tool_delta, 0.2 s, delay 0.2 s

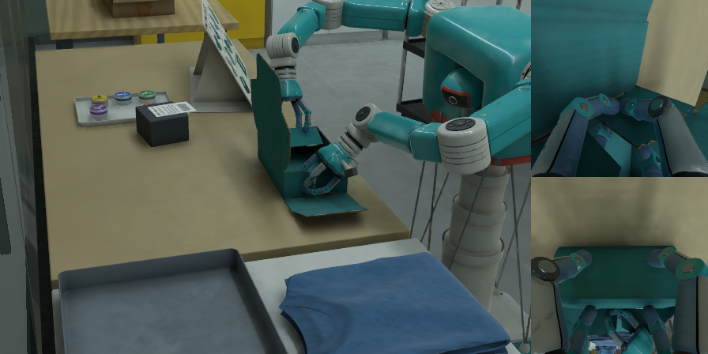R 79 759 1783, 10 90 -42, 84 -30 -45, 78, tips 0 -45 123, 45 0 123, 0 46 123, -46 0 123. L 114 803 1544, -68 71 -16, -32 -49 -81, 4, tips 0 9 121, 8 0 121, 0 -8 120, -8 0 121. Base. Camera 1629, 1 45 89, 100 -2 0

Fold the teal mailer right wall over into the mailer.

R488512491505506500501t500500500i501500500m500500500r500500500 L507494509495498501496t500494496i490497495m500509495r510500494 B500500500
